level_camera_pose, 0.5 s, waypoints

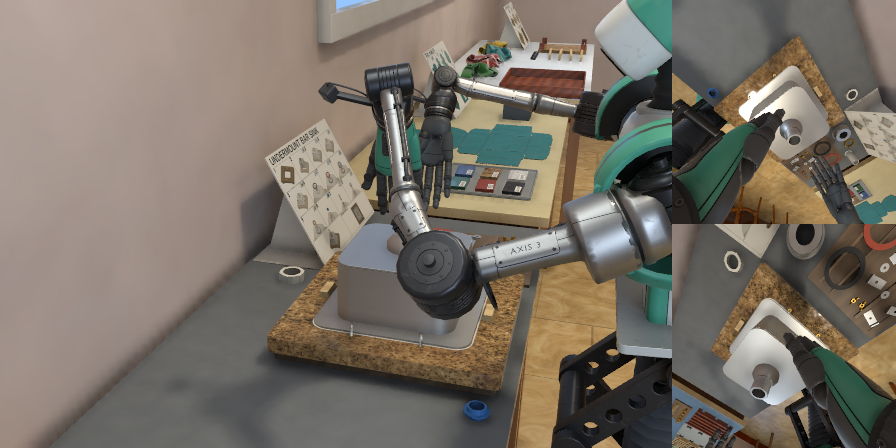R 168 454 1497, -29 25 -93, 6 97 24, 29, tips 55 104 74, 27 143 97, 4 153 102, -18 145 97, -40 124 85. L 109 370 1302, 27 30 91, 9 -95 29, 30, tips 56 -104 75, 27 -143 97, 4 -153 102, -17 -145 97, -40 -124 85. Base. Camera 1513, 0 36 93, 100 0 0
R542614624471525407506597524029t500500500i500500500m500500500r500500500l500500500 L527593575527530591509405529030t500500500i500500500m500500500r500500500l500500500 B500500500

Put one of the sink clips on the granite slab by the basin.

R542614625471525407506597524029r500500501l500501499 L527593576527530591509405529029r500500501l500499499 B501419500
